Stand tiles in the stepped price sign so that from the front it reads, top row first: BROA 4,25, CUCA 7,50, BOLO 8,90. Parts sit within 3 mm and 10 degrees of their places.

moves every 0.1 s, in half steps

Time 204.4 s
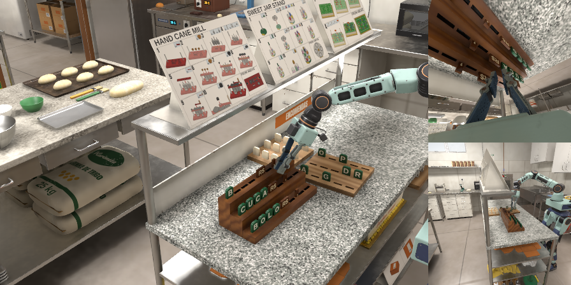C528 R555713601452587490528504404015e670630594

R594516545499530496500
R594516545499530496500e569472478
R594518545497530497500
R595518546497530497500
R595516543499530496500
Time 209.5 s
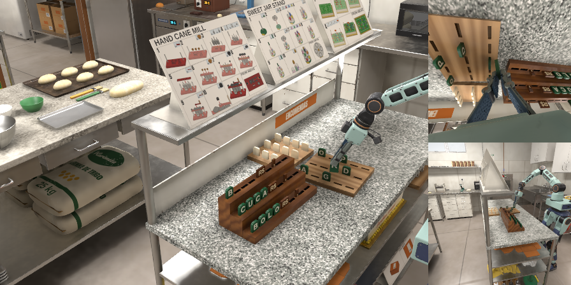C528 R607723626460591513473502404008e702617579

R406482458501468501500e463520531
R406482458501468501500e459524532
R409482461501470501500e453524532
R409484461501470501500
R407482460501470501500
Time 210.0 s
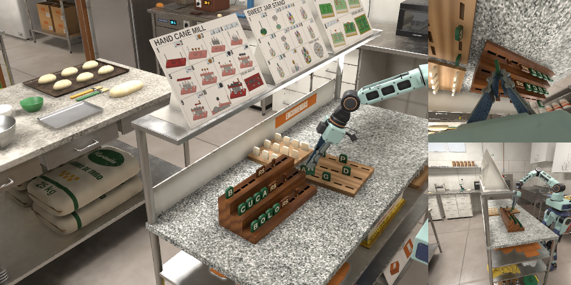C528 R581719615458591501502503400008e690622587

R407482460501470501500
R407482460501468501500
R407482460501468501500e429530523
R409484461501470501500e427532520
R407482460501470501500e421530514
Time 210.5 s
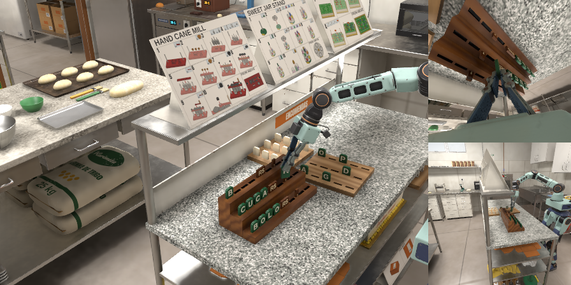C528 R556714604459591489532503405008e670630594

R409482458501470501500e416530508
R409482458503470503500e411528502
R409484461503470503500e408530497
R409484461503470503500e403532491
R407484460501470501500e399532481
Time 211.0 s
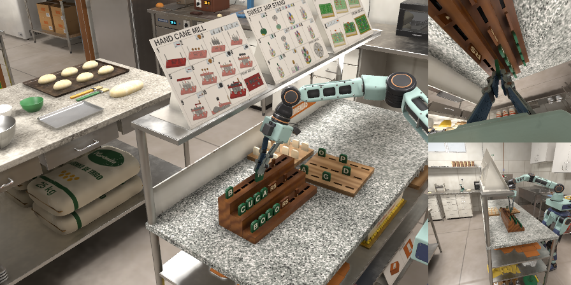C528 R531709593463590479558505419008e645638594

R411484461501472501500e399530472
R420486465503474503500e408526467
R438498473503480503500e427522469
R456510481503486503500e446524479
R478520490501492501500e469520490
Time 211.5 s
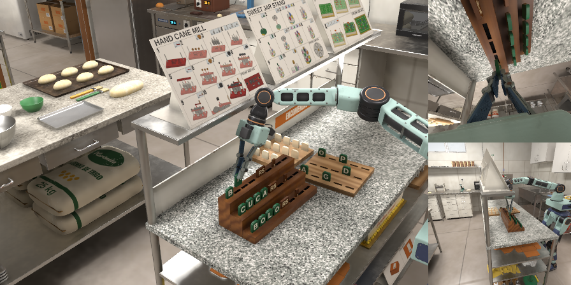C528 R513709585467590473573506432008e622646585

R492522497
R497518500
R500512500
R501508501
R501506501
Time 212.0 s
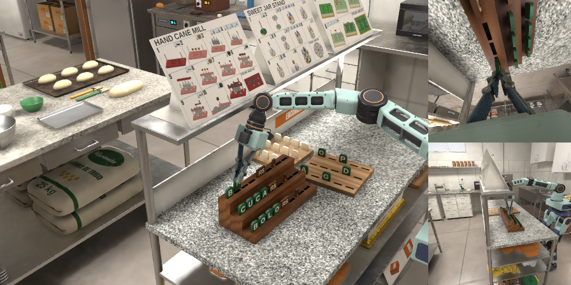C528 R513713585467590473574506433008e621648585

hold
hold
R500500500
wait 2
R500502500
R500506500
R500510500
R500512500
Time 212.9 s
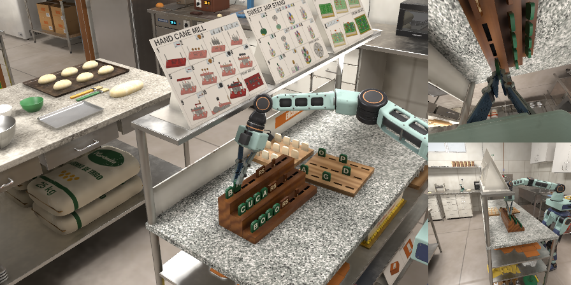C528 R513714585467590473574506433008e621649586

R501512499
R500510500
R501510501
R500512500
R500512500
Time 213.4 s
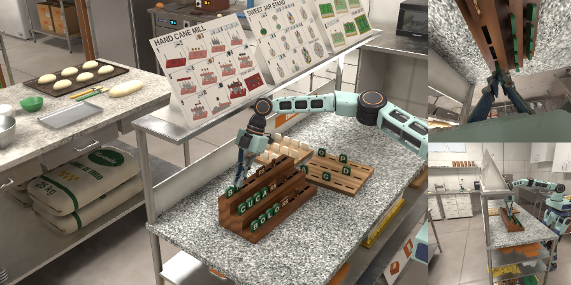C528 R513717585467590473574506433008e621650586

R500508500
R500504500
hold
hold
R500502500500500500510
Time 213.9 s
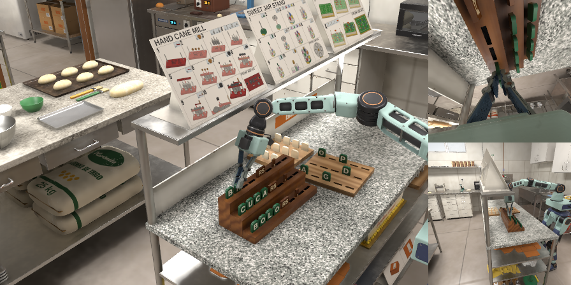C528 R513718585467590473574506433008e622650586

R500502500500500500507
hold
hold
R500492500
R500476500
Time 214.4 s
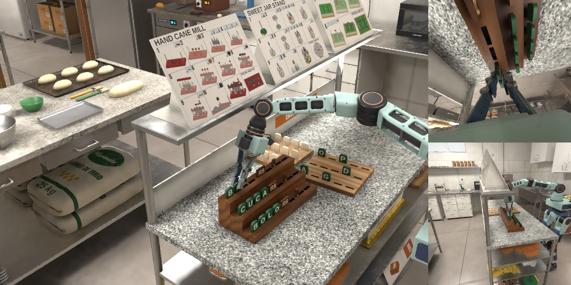C528 R513717585467590473574506433015e622650586

R500456500
R503436500
R521438508499506499500e522468504
R557470521499516499500e566468529
R587500534499524499500e604470544
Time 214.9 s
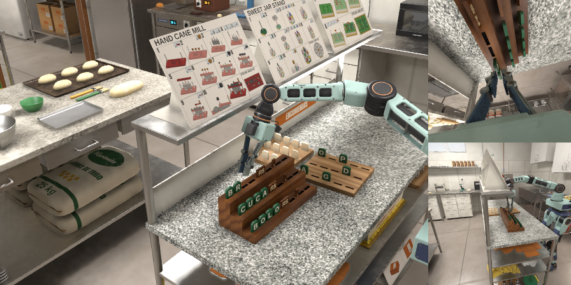C528 R521706588466591475568506427015e628642588

R600512539499526499500
R598516540499528499500
R597518545499528499500
R594516547497528500500
R592516552497528500500e589484506
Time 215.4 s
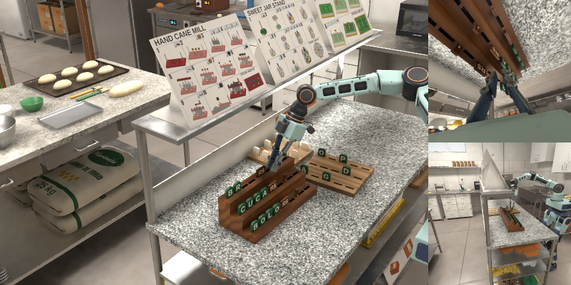C528 R548710601460590485545505411015e658633594

R591516556497530497500e584486500
R586516560497530497500e574486495
R583516562499530499500e568486492
R582518567499530499500e564490491
R580518571499530499500e557492489
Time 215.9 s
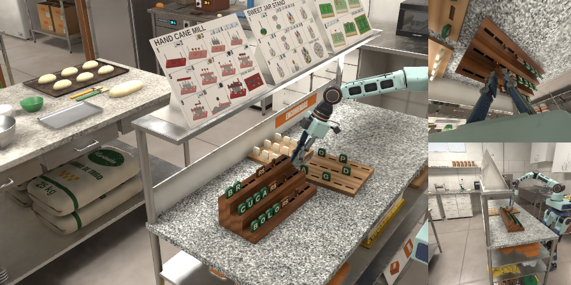C528 R571714618457590495518504402015e679630593

R577518573499532499500e550494490
R574518576499532499500
R568518579499530499500
R566518586499532499500
R561516588500532500500e521512500
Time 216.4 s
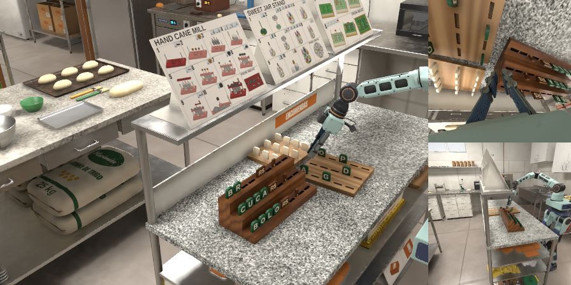C528 R590719640458591507488502401015e690629591

R558516591500532500500
R553518592500532500500
R548516592500532500500
R545518594500532500500
R542516597500530500500e485530516
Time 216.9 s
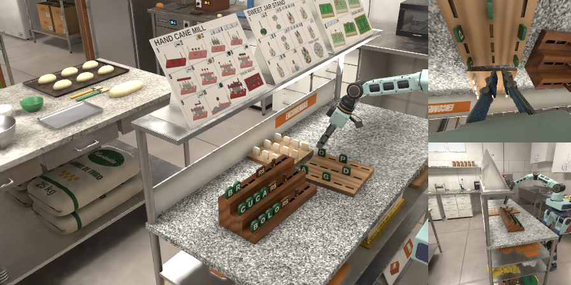C528 R604724665462591518459501409015e691634593

R535516598500530500500e478538520
R532518595500530500500
R523522582500524500500
R517530560503518500500
R508538533503510500500
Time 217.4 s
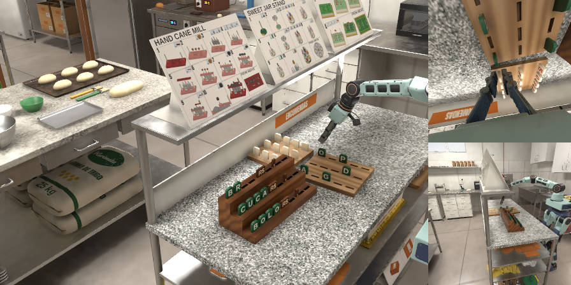C528 R611731686466591525441499420015e684645598

R501536510
R499524501
R499514499
hold
hold
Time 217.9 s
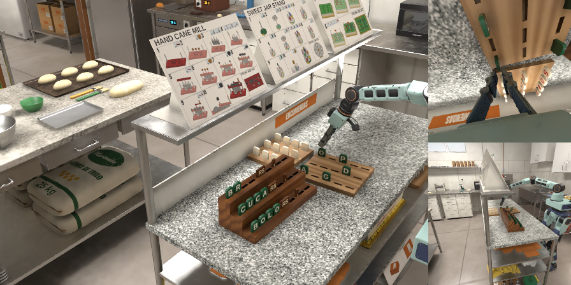C528 R611736687466591525440500420015e683648599

hold
R500508500500500500510
R499518499
R499530499
R499534499
R500528500
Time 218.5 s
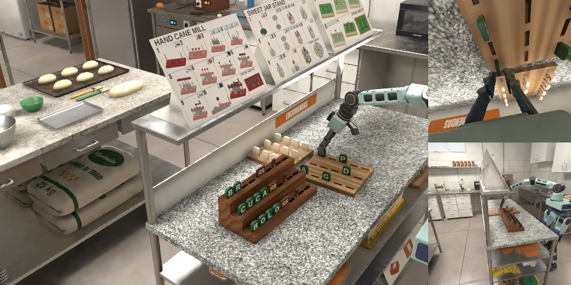C528 R611741686466591525440500420025e682651600

R500518500
R501512499
hold
R501502501
Re503506500
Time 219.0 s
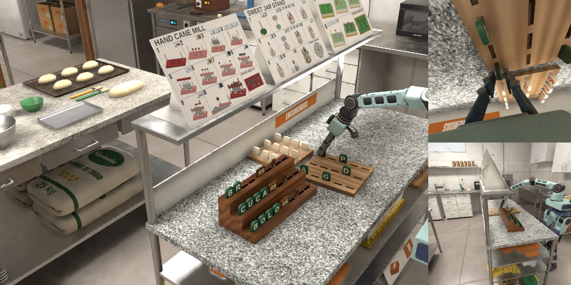C528 R611744686466591525440500420025e682653600

hold
hold
R499500499500500500475
hold
hold
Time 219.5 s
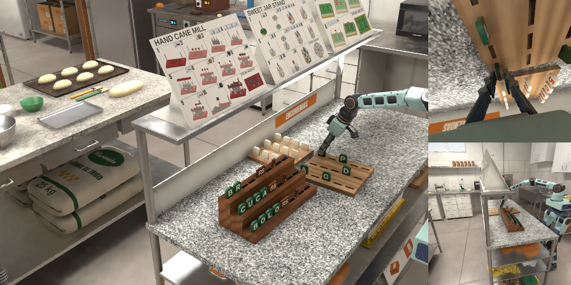C528 R611744686466591525440500420016e682653600

hold
hold
hold
R500496500
R500482500
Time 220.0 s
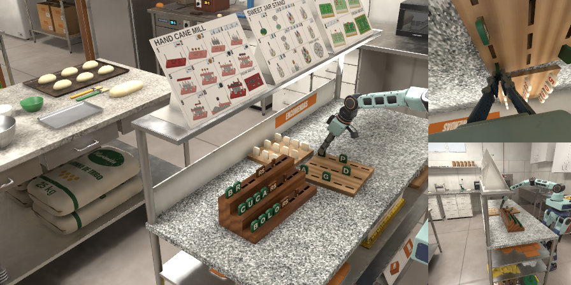C528 R611744686466591525440500420008e682653600

R500466500
R499444496
R492430488500496500500
R471434462500484500500e509462489
R450450432499472499500e509468489
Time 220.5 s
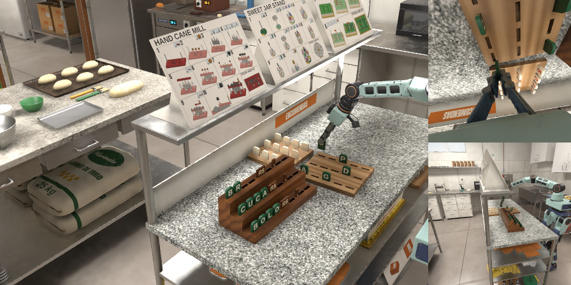C528 R608729682465590524445500417008e684644598

R440462422501468499500e505468490
R435464419500466500500e502474490
R435466419500466500500e495480494
R433466420500466500500e490482495
R432464419500464500500e485486498
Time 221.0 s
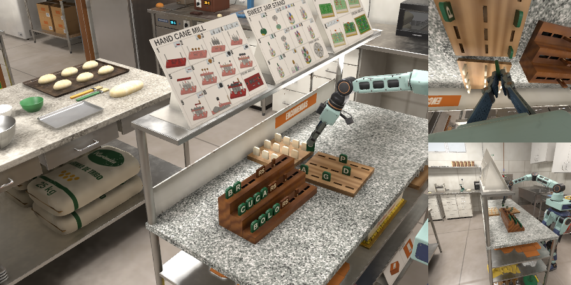C528 R591719661460591513473502404008e684636595

R433466423500466500500
R432468424500466500500
R429468421500466500500
R428472423500466500500e464500502
R427476425500466500500e459506505
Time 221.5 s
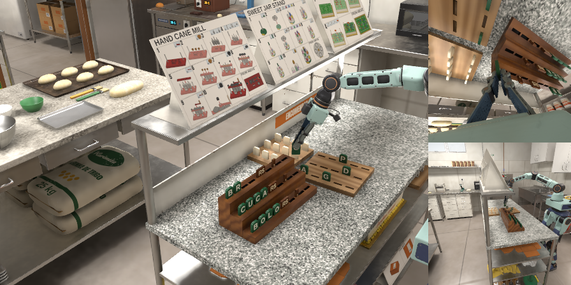C528 R572710639458591501505503400008e676633595

R425480425500464500500e453508505
R426480427501466501500e449506503
R423478427501466501500e442508501
R423480429501466501500e435510499
R420488429501466501500e428514498
